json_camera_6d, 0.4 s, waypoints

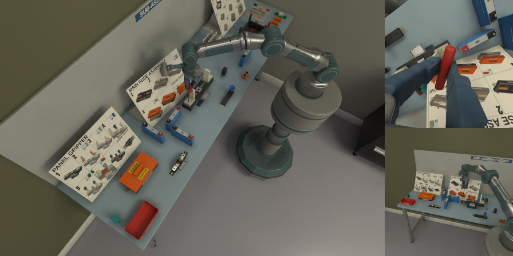R -24 -232 1345, -5 47 88, -97 19 -15, 17. Base. Camera 1334, 6 -47 -88
{"arm": {"position": [-0.024, -0.232, 1.345], "rotation": [0.235, 0.863, -0.447, -0.971, 0.186, -0.151], "gripper": 0.017}, "base": [0.000, 0.000, 0.000]}

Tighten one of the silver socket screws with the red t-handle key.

{"arm": {"position": [-0.025, -0.234, 1.348], "rotation": [-0.094, 0.876, -0.473, -0.994, -0.106, 0.002], "gripper": 0.000}, "base": [0.000, 0.000, 0.000]}
